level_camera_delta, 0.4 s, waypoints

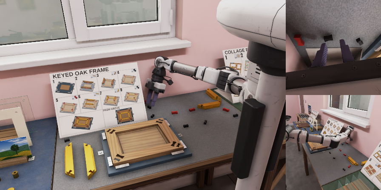R 14 574 1080, -31 92 -23, 58 -1 -82, 32. Base. Camera 613, -2 44 90, 100 5 0

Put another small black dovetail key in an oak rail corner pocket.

R497500510501501501500 B500500500
